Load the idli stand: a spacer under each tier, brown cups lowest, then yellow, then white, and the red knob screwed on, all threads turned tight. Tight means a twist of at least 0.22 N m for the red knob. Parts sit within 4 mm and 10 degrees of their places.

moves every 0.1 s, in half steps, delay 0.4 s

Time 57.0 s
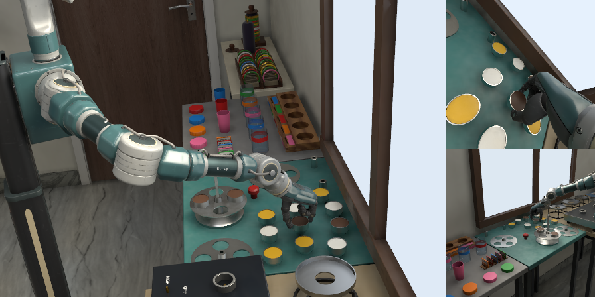C527 R531725576500600500593500536028t514516624i515575625m506544568r490540561l479540555e439647532

R454474554500430500500m500501498r500501499l500501498
R454476551500430500500
R454482549500428500500
R452482546501428502500t501512499r499501499
R450484542501430502500
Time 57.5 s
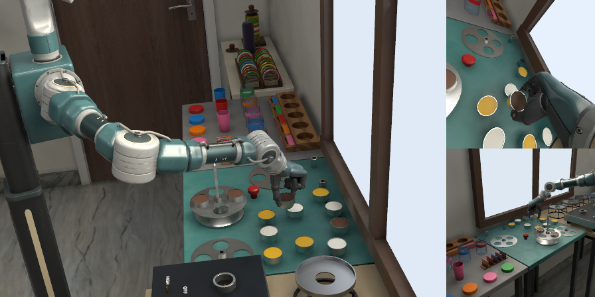C527 R522714589500600499564501577028t514516624i515575625m506544564r490541557l479541552e439645532

R449486540500430500500
R449488540500430500500e527502529
R448490539500430500500
R445490538498430501500
R442492535498430501500
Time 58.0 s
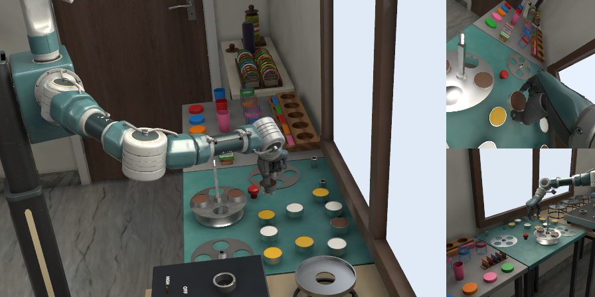C527 R511709601500600500508500600029t514516624i515574625m506545563r490542556l478541551e443647536

R439494534498430501500
R437496531500432500500
R433500531500432500500e522500529
R427504529499432503500
R428510526499434503500
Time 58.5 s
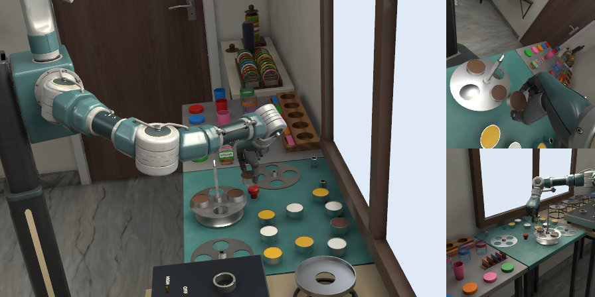C527 R498707610500600500450500586029t514516625i515574625m506545563r490542556l478541551e449648543

R430518521500440500500
R444524514500452500500
R463526508500468500500
R482524505498482501500
R492516502498490501500
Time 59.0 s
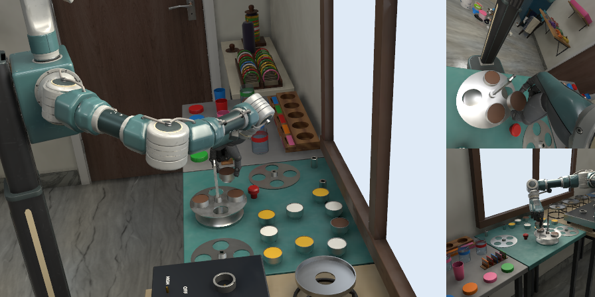C527 R482708617500600500410500544029t514516625i515574625m506545563r490542556l478541551e454649550

hold
hold
hold
hold
hold
